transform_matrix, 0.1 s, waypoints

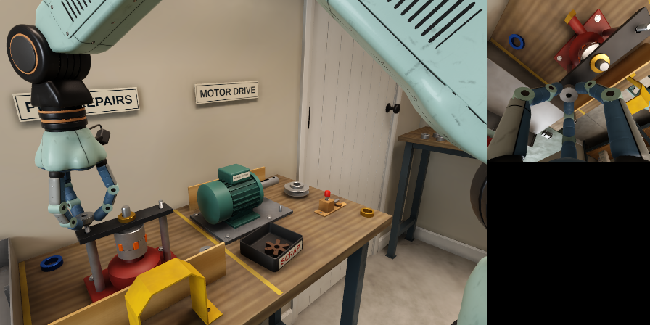R 470 306 163, 0 1 -100, -94 -33 -1, 23, tips 0 -19 146, 17 10 146, -17 10 146. Base. Camera -28 329 390, 77 -55 -31, -58 -81 -2
matrix: 0.335 -0.942 0.002 0.470 -0.942 -0.335 0.011 0.306 -0.010 -0.006 -1.000 0.163; gripper: 0.023; thumb: 0.000 -0.019 0.146; index: 0.017 0.010 0.146; middle: -0.017 0.010 0.146
base: 0.000 0.000 0.000

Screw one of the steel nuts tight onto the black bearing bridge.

matrix: 0.328 -0.945 -0.001 0.470 -0.945 -0.328 0.011 0.309 -0.010 -0.002 -1.000 0.162; gripper: 0.008; thumb: 0.000 -0.004 0.138; index: -0.004 -0.002 0.134; middle: 0.004 -0.003 0.133
base: 0.000 0.001 0.000
